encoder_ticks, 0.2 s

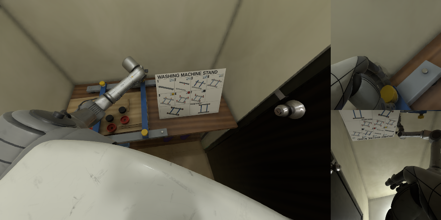R joints -58 13 -19 94 -10 101 -120, 80 -290 192, 44 -35 82, 52 85 9, 104, tips 9 -10 133, 25 112 135, 7 113 135, -11 113 131. L joints 20 37 -18 88 17 -69 43, 674 450 82, 0 0 -100, -93 -36 0, 35, tips 14 -25 134, 25 -77 135, 7 -76 135, -10 -43 71. Torso joints 855. Base. Camera 115 27 719, 49 20 -85, 38 -93 0
1383,2191,1837,3113,1931,3194,680,104,9,-10,133,25,112,135,7,113,135,-11,113,131,2278,2474,1848,3052,2243,1266,2541,35,14,-25,134,25,-77,135,7,-76,135,-10,-43,71,855,0,0,2048

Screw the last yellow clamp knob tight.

1383,2191,1837,3113,1931,3194,680,104,9,-10,133,25,112,135,7,113,135,-11,113,131,2278,2479,1847,3052,2255,1274,2526,29,15,-26,134,25,-73,135,7,-71,135,-10,-43,71,855,0,0,2048
